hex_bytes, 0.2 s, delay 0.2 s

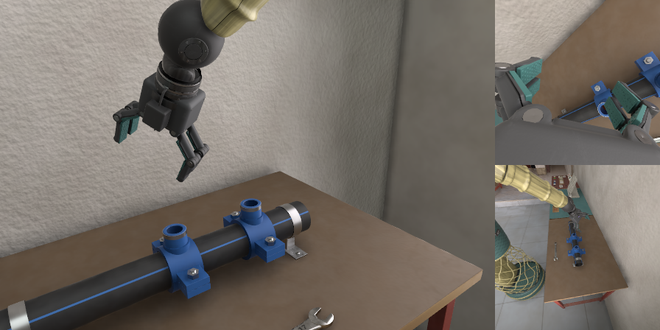R -166 218 613, -40 84 37, 83 50 -25, 112. Camera 453, -2 37 93, 100 4 0

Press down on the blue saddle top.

done
